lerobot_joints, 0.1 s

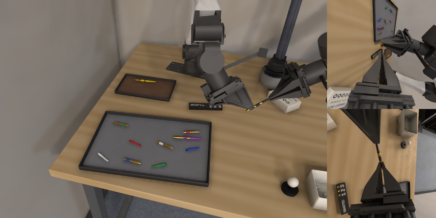R joints 26 2 119 33 60 90, 327 -33 916, 12 62 -78, 81 39 44, 6. L joints 51 -24 150 -5 78 -112, 295 18 938, 37 -79 -50, -2 -54 84, 3. Camera 958 11 1398, -69 -33 -64, -43 90 0
{"right_j1.pos": 25.8, "right_j2.pos": 1.9, "right_j3.pos": 118.9, "right_j4.pos": 33.3, "right_j5.pos": 59.8, "right_j6.pos": 90.1, "right_grip.pos": 7, "left_j1.pos": 50.8, "left_j2.pos": -24.5, "left_j3.pos": 150.2, "left_j4.pos": -5.2, "left_j5.pos": 77.6, "left_j6.pos": -111.5, "left_grip.pos": 4}

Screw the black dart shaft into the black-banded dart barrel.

{"right_j1.pos": 25.8, "right_j2.pos": 1.9, "right_j3.pos": 118.9, "right_j4.pos": 33.3, "right_j5.pos": 59.8, "right_j6.pos": 90.1, "right_grip.pos": 1, "left_j1.pos": 50.8, "left_j2.pos": -24.5, "left_j3.pos": 150.2, "left_j4.pos": -4.7, "left_j5.pos": 77.9, "left_j6.pos": -114.7, "left_grip.pos": 0}
